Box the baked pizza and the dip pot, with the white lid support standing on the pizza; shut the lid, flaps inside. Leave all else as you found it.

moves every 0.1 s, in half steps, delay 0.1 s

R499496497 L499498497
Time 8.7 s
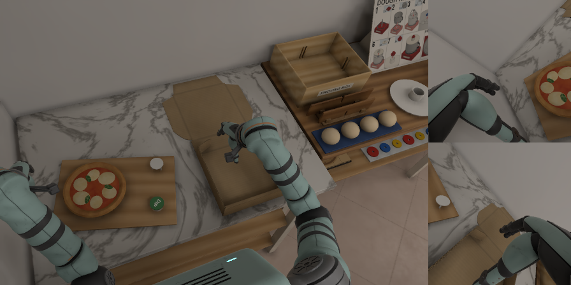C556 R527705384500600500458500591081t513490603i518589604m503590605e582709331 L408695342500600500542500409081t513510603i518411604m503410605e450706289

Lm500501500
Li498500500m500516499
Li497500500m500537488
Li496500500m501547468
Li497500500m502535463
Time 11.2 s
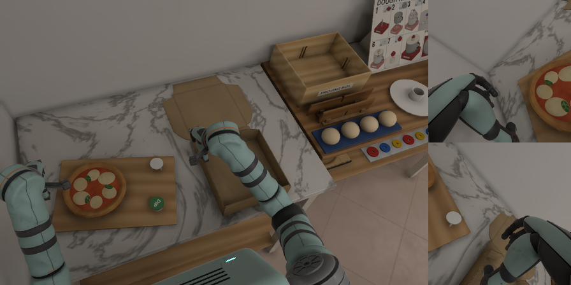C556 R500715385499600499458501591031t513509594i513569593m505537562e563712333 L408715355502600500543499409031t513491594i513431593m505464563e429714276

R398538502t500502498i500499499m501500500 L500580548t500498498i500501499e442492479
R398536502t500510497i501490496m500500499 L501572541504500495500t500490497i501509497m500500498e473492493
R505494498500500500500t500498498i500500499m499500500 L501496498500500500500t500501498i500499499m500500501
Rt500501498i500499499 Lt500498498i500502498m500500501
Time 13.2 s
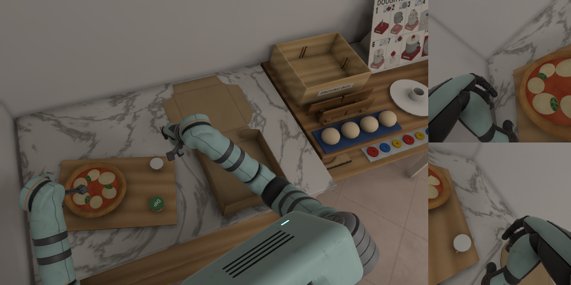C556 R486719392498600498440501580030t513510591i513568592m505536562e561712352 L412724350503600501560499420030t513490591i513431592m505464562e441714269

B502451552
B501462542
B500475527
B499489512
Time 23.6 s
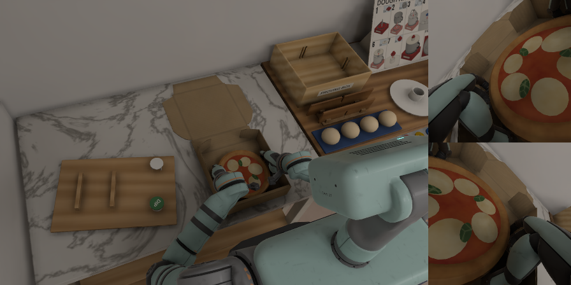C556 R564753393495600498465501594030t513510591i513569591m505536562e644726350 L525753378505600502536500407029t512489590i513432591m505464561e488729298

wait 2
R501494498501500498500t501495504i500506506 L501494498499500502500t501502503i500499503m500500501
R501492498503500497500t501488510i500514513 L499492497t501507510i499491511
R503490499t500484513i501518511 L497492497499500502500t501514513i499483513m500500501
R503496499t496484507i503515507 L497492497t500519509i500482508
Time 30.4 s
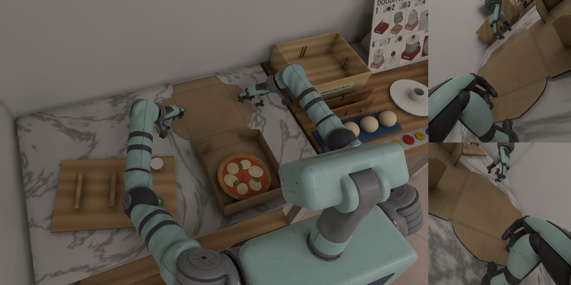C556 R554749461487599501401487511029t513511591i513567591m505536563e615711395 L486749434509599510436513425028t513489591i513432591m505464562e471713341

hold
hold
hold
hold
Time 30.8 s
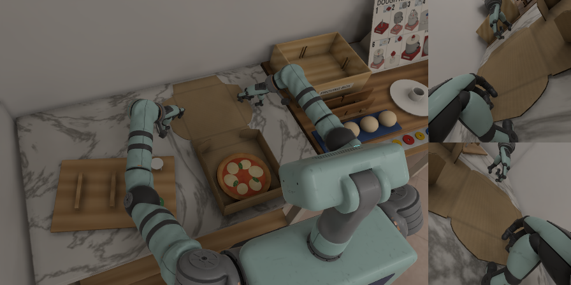C556 R553749462487599502401487510029t513511591i513567591m505536563e614711395 L485749435509599510436513425028t513489591i513432591m505464562e471713342

hold
R502496494
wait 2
R501498496
hold
R499504496 L501504498
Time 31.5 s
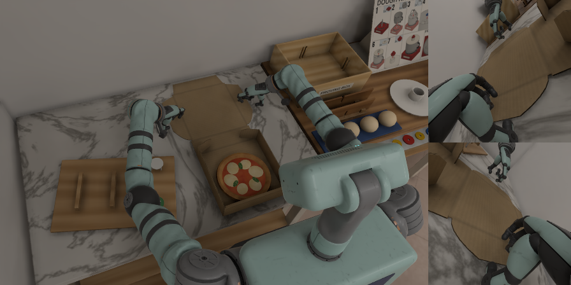C556 R554749461487599502401487510029t513511591i513567591m505536563e615711395 L485749435509599510436513425028t513489591i513432591m505464562e471713342

R499516497 L504516501
R498520499 L504520501
R497516497 L503518499
R499510496 L503510497
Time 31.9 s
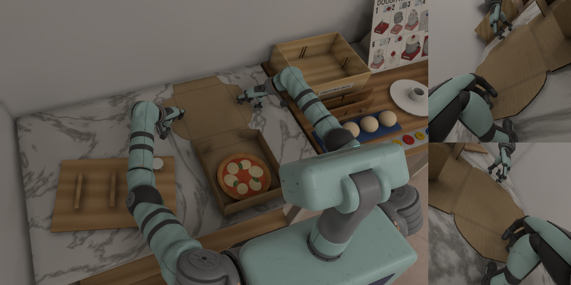C556 R553752462487599501401487511029t513511591i513567591m505536563e613711395 L486752435509599510436513425028t513489591i513432591m505464562e472713343

hold
hold
Rt502499500 L501504498500500500500
Lt502501500
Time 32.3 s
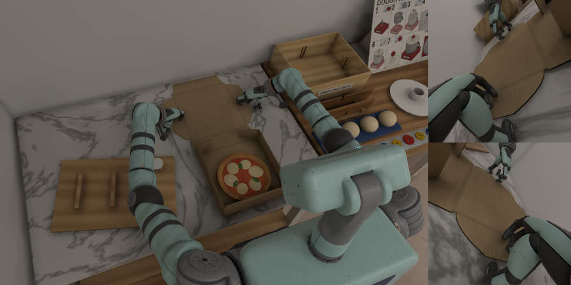C556 R553753461487599502401487510028t512512590i513567591m505536563e612711395 L486753435508599510436513425028t512488590i513432591m505464562e473713343

hold
R497502497 L504502499
R494500494 L508500501
R492498493t502499500 L510498501t502501500
R490498493 L510498501t502501500
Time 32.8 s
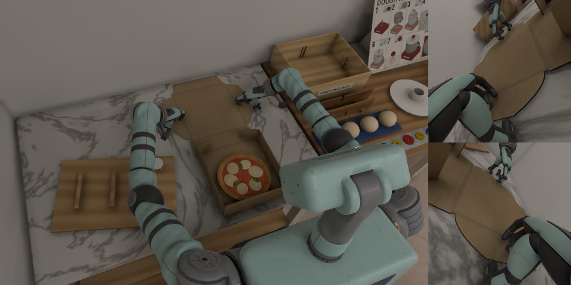C556 R552753461487599502401487510028t513511590i513567591m505536563e612711395 L487753436508599510436513425028t513489590i513432591m505464562e473713343

R490498493 L510498501
R492498493 L510498501
R492498493t502500500 L510498501
hold
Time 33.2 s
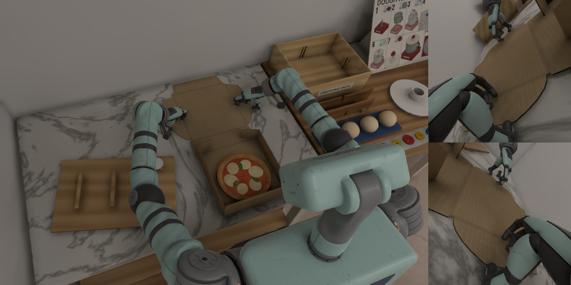C556 R551753460487599502401487510030t512509591i513567591m505536563e612711395 L488753436508599510435513425031t512491591i513432591m505464562e474713344

Lt503498500
R495498494500502500500t503502500 L506500500500500500500
R494498494499502497500 L506498500499500502500t503497499
R495498494499500496500 L506498500497500503500
R495496496499500496500t504503499 L506498500495498503500t503496499
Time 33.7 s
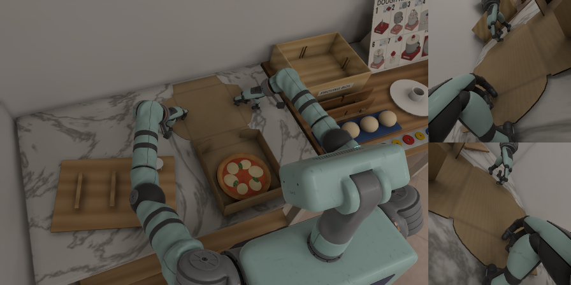C556 R551753460489599501401489511030t511509591i513567591m505536563e611711395 L488753436507599509435511425031t512491591i513432591m505464562e474712344

R495496496499502496500 L509496499495498503500
R494494494500502494500t504504499 L509494499496500505500t503496499
R494494494501500492500 L509494499496500505500t503495498
R494494494501500492500t504505498 L509492499496500507500
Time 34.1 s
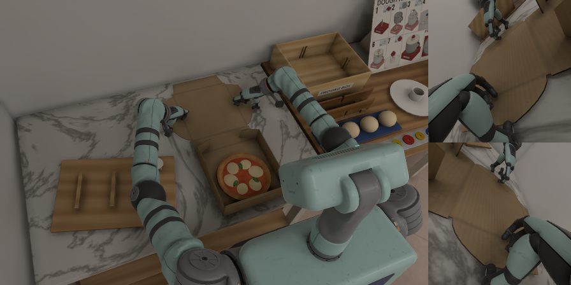C556 R551753461494600501401494511031t512509592i513567591m505536563e610710396 L488753436503600505435506424030t512491592i513432591m505464562e475711345

R494492492501502492500 L508492501496500507500
R494492492503502490500t504506497 L508492501495498509500t503495497
R492492493507500490500t503503499i500499500 L511492499496498511500
R490490493510500488500t501504499i500495499m500500499 L511490499500500515500
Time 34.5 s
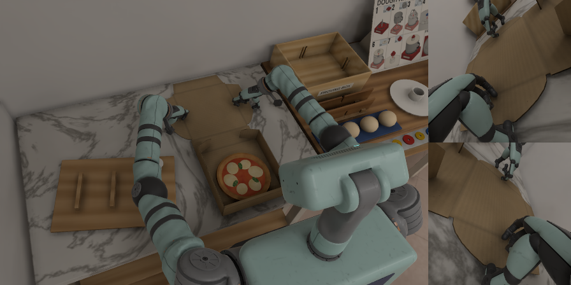C556 R551753461502600503401502511030t513510592i513567591m505536563e610709396 L488753436496600501435498424029t512490592i513432591m505464562e476709347

R490490493510500488500t501507499i501493499m500500497 L513492500499500516500i500501500
R490490493510500488500i501494499 L511492499500500515500t504496496
R492492493509500490500t502503498i499504501m500500501 L511492499500500515500
R492492493509500490500t503504497 L513492500500500513500
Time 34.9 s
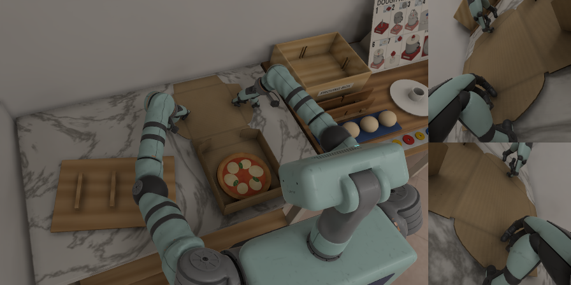C556 R550752460511599510401510510028t510508593i514561590m505536560e610710396 L488752436485599501435491425028t512489591i513432591m505464562e476709347

R490490493509500490500 L513492500498500512500i500501501
R490490493507500490500t504506496i499504500 L513492500498500512500
R490490493507500492500t505506496 L513492500499500510500t504497496
R490490493506500494500t505507495 L515492500499500510500i500501501
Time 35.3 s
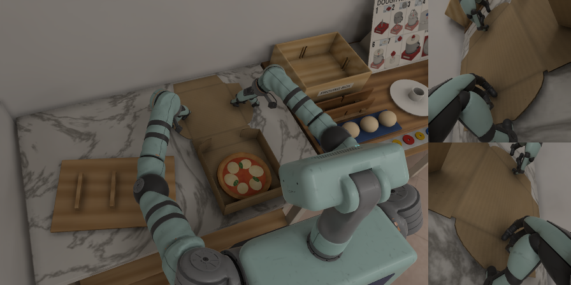C556 R550752460517597516402516511031t510508592i513566591m505536562e610709396 L488752437477597500435485425028t513488591i513432591m505464562e476708348

R488490492506500494500t506507495i500502501 L515492500499500510500
R486490491506500494500 L515492500499500508500t504497495
R486488491504500495500t506506494 L515492500499500508500
R487488489504500495500t506506494 L516490501500500506500
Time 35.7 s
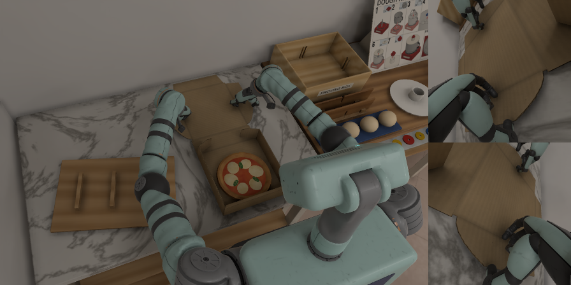C556 R551752461522595520403521511031t511509592i513568591m505536562e610709396 L488751437470595500436480426028t513489591i513433592m505464562e477707349

R485488489504500495500t506506493i500499500 L516490501500500506500
R484488491504500495500t506506493 L516490501498500506500t503497494
R484488491504500495500 L516490501498500506500
R483490488502502494500 L516490501498498506500i500499499
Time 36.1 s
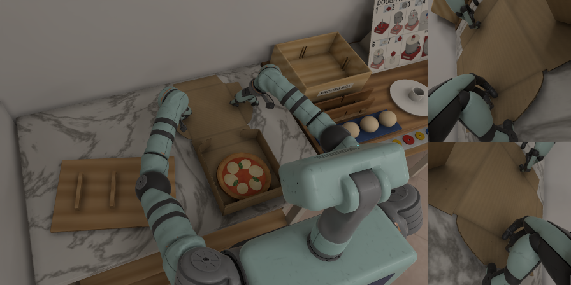C556 R551750461527593524404525510029t512511592i513568592m505536562e609709396 L488751437464593499436475427028t513489591i513433592m505464562e478706350

R483492488502502494500t505505493 L516490501496498505500
R482492490501500496500 L518488502497498503500
R480488490 L520486502
R477486486500502500500t505504494 L520486504500500500500
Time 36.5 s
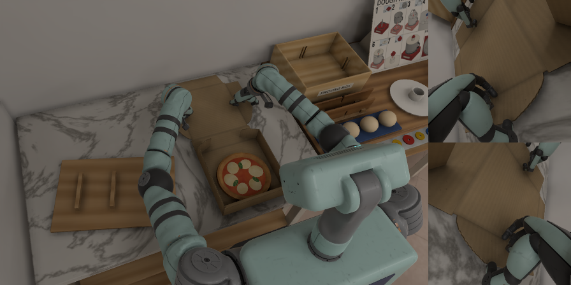C556 R551750460530592525405529510028t513512591i513568592m505536562e608708396 L489749437461592497437471428028t513489591i513432591m505464562e479705351

R477486486 L520488504
R478492489t506503494 L520492504
L516496503
Lt505498495
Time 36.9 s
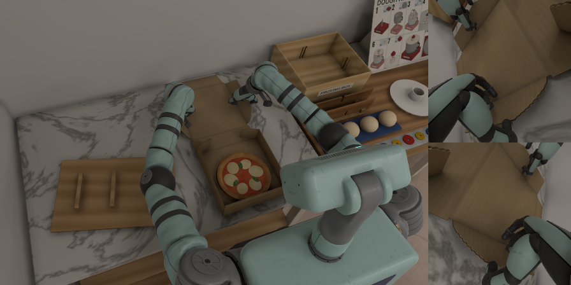C556 R549747460531592525405529510027t512512590i513568592m505536562e607706396 L490747437461592497437471428028t512489590i513432591m505464562e480703352

hold
hold
R497498497494504511500t507502496 L501496498504496487500t505498496
R506494502486506523500 L489492494506494475500
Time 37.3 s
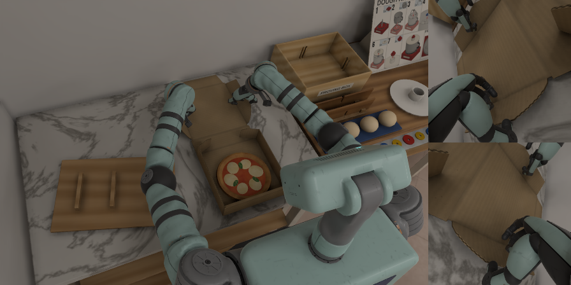C556 R549746460529593522404527510026t513514590i513568592m505536562e607706397 L490747437464593497436474427027t513487590i513432591m505464562e479704351

R513500504485506529500t506500496 L484500491506494468500
R522508505485506529500t502498498 L479508487506494466500t500502499
R524512503482504530500t496495501 L479512487506496466500t497505501
R518516502483502528500t494495502 L483514488508498469500t496505501
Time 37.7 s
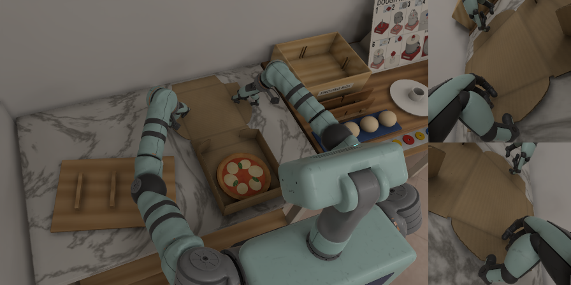C556 R552749461508599509401507511024t518515589i513568592m505536562e612709396 L487749436488599501435493424025t516486589i513432591m505464562e474708347

R511512499490500518500 L490510493504498480500t497503501
Rt497498501 L497504497
L501498498501500498500
hold
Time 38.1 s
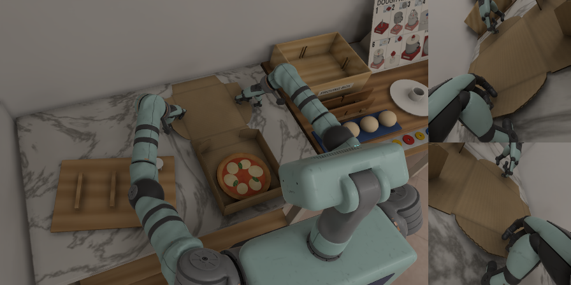C556 R553751461500600504401499511028t513512591i513568592m505536562e612709396 L486751435498600503435500424028t513488590i513432591m505464562e474710345

R501496496
hold
hold
L502496494
L504496495
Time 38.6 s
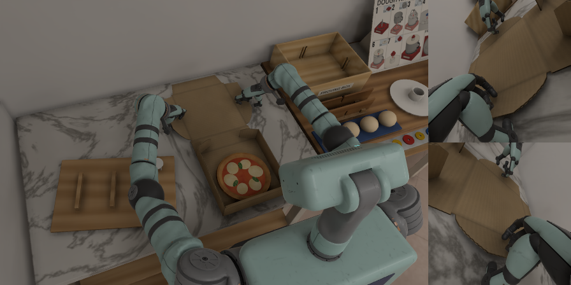C556 R553751461500600504401500511028t513511591i513568592m505536562e612709396 L486751435498600503435500424028t513488590i513432591m505464562e473710345

hold
L501496496
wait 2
R497504497496500511500 L501506496506500489500
R491512495495498522500 L503512497512500481500
